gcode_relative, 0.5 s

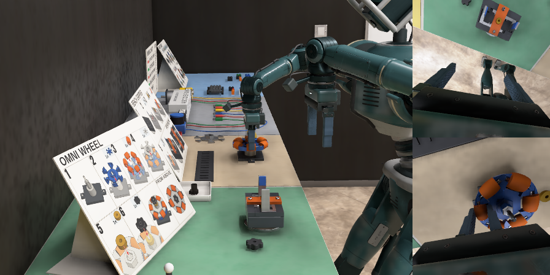R 390 -336 907, 1 -1 -100, -12 -99 1, 26. L 338 260 1088, 0 0 -100, 0 -100 0, 110. Base. Camera 778 1640 1454, -11 -96 -25, -99 12 -2

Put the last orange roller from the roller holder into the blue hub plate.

T1 G91 G1 X-0.3 Y0.4 Z-0.5 A0.0 B-0.3 C0.0 S38.8
